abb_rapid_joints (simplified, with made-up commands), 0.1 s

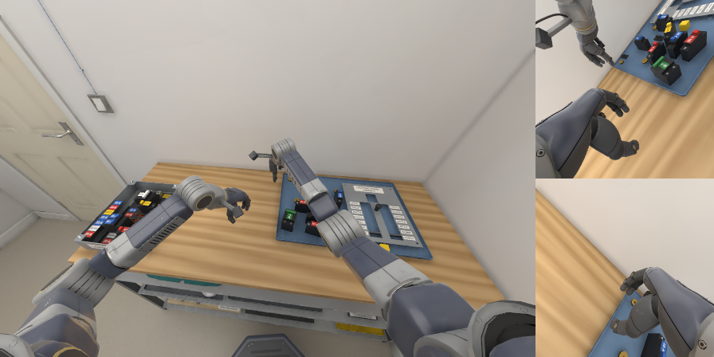R joints -5 62 -26 41 10 -65 22, 722 -63 132, 0 0 -100, 100 2 0, 53, tips 15 13 124, 24 81 126, 6 81 126, -10 40 66, -21 39 59. L joints 41 55 -77 101 46 -71 16, 509 79 138, 0 0 -100, -83 56 0, 53, tips 15 -13 124, 24 -80 125, 7 -81 126, -10 -41 66, -21 -39 59. Torso joints 656. Base. Head -3 43. Camera 118 -4 673, 73 -4 -68, -5 -100 0
T_ROB_R: MoveAbsJ [-4.7,62.1,-25.9,41.4,9.9,-65.2,22.2], v10, fine, tool0;
T_ROB_R: g_MoveTo 53.4;
T_ROB_R: Set_thumb [15.1,12.5,124.4];
T_ROB_R: Set_index [23.8,80.6,125.6];
T_ROB_R: Set_middle [6.1,81.1,125.7];
T_ROB_R: Set_ring [-9.9,39.8,65.7];
T_ROB_R: Set_little [-21.4,39.0,59.4];
T_ROB_L: MoveAbsJ [41.1,55.0,-77.2,100.5,46.1,-70.7,16.2], v10, fine, tool0;
T_ROB_L: g_MoveTo 52.7;
T_ROB_L: Set_thumb [15.2,-12.7,124.4];
T_ROB_L: Set_index [23.8,-80.4,125.3];
T_ROB_L: Set_middle [6.5,-80.6,125.7];
T_ROB_L: Set_ring [-9.8,-40.7,65.9];
T_ROB_L: Set_little [-21.1,-38.9,59.4];
Set_torso [656.3];
Set_base [0.0,0.0,0.0];
Set_head [-2.9,42.9];

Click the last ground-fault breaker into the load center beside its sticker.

T_ROB_R: MoveAbsJ [-4.7,62.1,-26.0,41.6,9.8,-65.3,22.3], v600, fine, tool0;
T_ROB_R: g_MoveTo 52.9;
T_ROB_R: Set_thumb [15.2,12.1,124.5];
T_ROB_R: Set_index [23.8,80.4,125.6];
T_ROB_R: Set_middle [6.1,81.3,125.7];
T_ROB_R: Set_ring [-9.9,39.7,65.4];
T_ROB_R: Set_little [-20.9,39.1,58.7];
T_ROB_L: MoveAbsJ [41.4,55.0,-77.2,100.7,46.0,-70.6,16.1], v400, fine, tool0;
T_ROB_L: g_MoveTo 53.3;
T_ROB_L: Set_thumb [14.9,-12.2,124.4];
T_ROB_L: Set_index [23.7,-80.2,125.3];
T_ROB_L: Set_ring [-9.9,-40.8,65.3];
T_ROB_L: Set_little [-20.8,-38.9,59.4];
Set_base [-3.4,-18.5,-6.3];
